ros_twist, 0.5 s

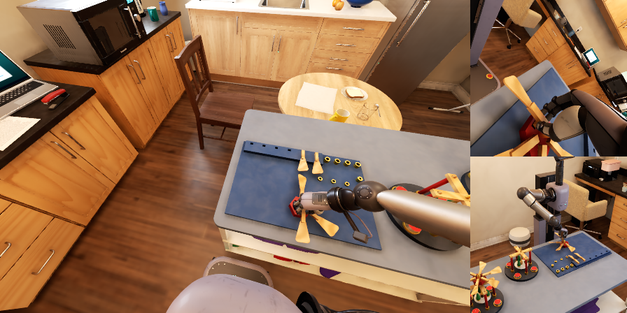R 346 -159 62, 6 -1 -100, 4 100 -1, 7, tips 12 29 104, 20 49 105, 5 49 105, -9 36 47. Base. Camera 122 15 605, 58 14 -81, 23 -97 0

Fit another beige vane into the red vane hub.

twist: {linear: {x: 0.000, y: 0.000, z: -0.017}, angular: {x: 0.00, y: 0.00, z: 0.00}}
gripper: {position: 0.000}
thumb: {thumb_x: 0.000, thumb_y: 0.000, thumb_z: 0.000}
index: {index_x: 0.000, index_y: 0.000, index_z: 0.000}
middle: {middle_x: 0.000, middle_y: 0.000, middle_z: 0.000}
ring: {ring_x: 0.000, ring_y: 0.000, ring_z: 0.000}
cmd_vel: {linear: {x: 0.000, y: 0.000}, angular: {z: 0.000}}
